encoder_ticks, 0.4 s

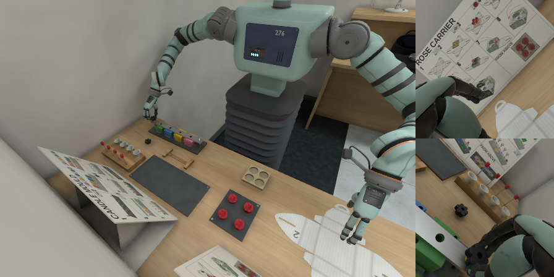R joints -27 71 -6 108 51 -36 42, 303 -484 877, 0 0 -100, 100 -9 0, 20, tips 13 25 104, 18 57 105, 4 56 105. L joints 9 61 -8 108 68 -75 46, 449 401 982, 0 0 -100, -100 0 0, 81, tips 13 10 103, 18 -89 104, 3 -89 105. Torso joints 359. Base. Camera 813 236 1467, -60 -43 -67, -56 83 -3
1746,2851,1983,3282,2625,1641,2523,20,13,25,104,18,57,105,4,56,105,2146,2736,1953,3277,2824,1189,2573,81,13,10,103,18,-89,104,3,-89,105,359,0,0,2048

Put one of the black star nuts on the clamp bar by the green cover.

1749,2851,1981,3279,2626,1641,2521,22,12,23,104,18,59,105,4,57,105,2147,2736,1952,3277,2824,1188,2573,81,13,10,103,18,-89,104,3,-89,105,359,0,0,2048
